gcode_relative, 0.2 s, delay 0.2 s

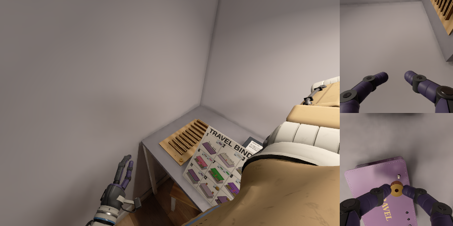R -96 -723 96, 0 0 -100, 0 -100 0, 14, tips 0 -15 146, 0 15 146. L 369 -108 229, 66 -75 0, 0 0 -100, 24, tips 0 20 146, 0 -20 146. Base. Head -40 39. Camera 77 -59 671, 59 -50 -63, -65 -76 0

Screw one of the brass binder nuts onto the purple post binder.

T1 G91 G1 X1.3 Y-1.1 Z-6.8 A-0.2 B0.4 C0.0 S0.0
T2 G91 G1 X0.0 Y0.0 Z0.0 A0.0 B0.0 C0.0 S23.8
